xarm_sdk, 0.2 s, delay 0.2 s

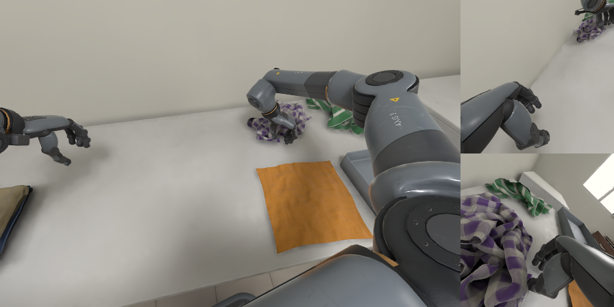R 579 -439 832, 0 0 -100, -42 -91 0, 25, tips 17 26 124, 25 68 124, 6 68 124, -15 68 121. L 602 209 998, 0 1 -100, -84 55 0, 45, tips 17 -16 124, 26 -77 125, 6 -78 124, -15 -78 121. Base. Head -23 49. Camera 123 -30 1386, 61 -26 -75, -39 -92 0
right.set_servo_cartesian([578.9, -439.2, 832.0, -179.9, 0.0, -24.8])
right.set_gripper_position(224)
right.move_thumb(16.8, 26.0, 123.8)
right.move_index(25.4, 67.6, 124.4)
right.move_middle(5.6, 68.0, 124.5)
right.move_ring(-14.5, 68.4, 120.8)
left.set_servo_cartesian([602.1, 209.5, 998.2, 180.0, 0.5, -123.3])
left.set_gripper_position(402)
left.move_thumb(16.6, -15.7, 123.6)
left.move_index(26.3, -77.4, 124.7)
left.move_middle(5.6, -77.7, 124.5)
left.move_ring(-15.3, -77.7, 121.2)
base.move(0.0, 0.0, 0.0)
head.move(-22.8, 48.7)

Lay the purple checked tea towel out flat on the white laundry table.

right.set_servo_cartesian([579.9, -439.2, 826.0, -179.8, -0.3, -24.8])
right.set_gripper_position(229)
right.move_thumb(16.9, 25.7, 123.8)
right.move_index(25.5, 67.8, 124.9)
right.move_middle(5.6, 68.2, 124.2)
right.move_ring(-14.8, 68.5, 120.8)
left.set_servo_cartesian([601.8, 209.5, 998.4, 180.0, 0.5, -123.3])
left.set_gripper_position(407)
left.move_thumb(16.7, -15.1, 123.6)
left.move_index(26.2, -77.2, 124.8)
left.move_middle(5.6, -77.8, 124.4)
left.move_ring(-15.2, -77.1, 121.2)
head.move(-22.6, 48.7)
